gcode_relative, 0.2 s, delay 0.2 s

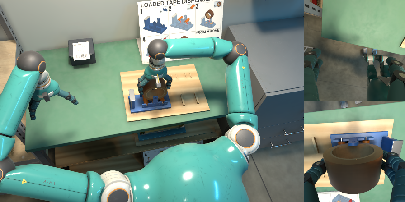R 460 -63 122, 0 0 -100, 22 98 0, 97, tips 0 -59 146, 12 55 147, -12 55 147. L 437 335 228, 0 0 -100, 0 -100 0, 126, tips 0 75 145, 12 -74 147, -12 -74 147. Base. Camera -131 238 1038, 49 -24 -84, -38 -92 4

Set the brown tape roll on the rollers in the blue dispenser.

T1 G91 G1 X0.3 Y0.3 Z-6.1 A0.0 B0.0 C0.0 S82.0
